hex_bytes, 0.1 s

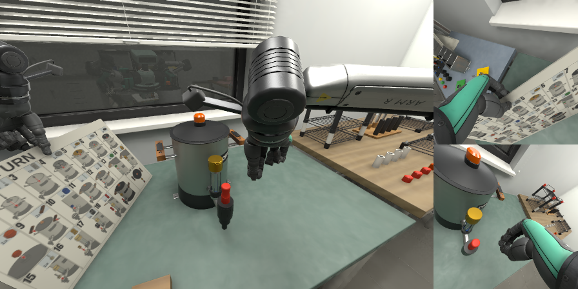R 81 213 263, 1 100 0, 37 0 93, 0, tips 16 44 123, 25 52 125, 7 52 125, -10 41 61, -21 40 55. L -446 205 344, 28 96 -4, 95 -29 -10, 0, tips 15 -41 124, 23 -53 126, 6 -53 125, -10 -40 61, -21 -40 55. Base. Head 0 12. Camera 1195, 0 48 88, 100 0 0

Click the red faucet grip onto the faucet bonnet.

800800800800800800FF18008008008008008008008008008008008008008008007FB8277FC800800800FFF800800800800800800800800800800800800800800800800800800800800
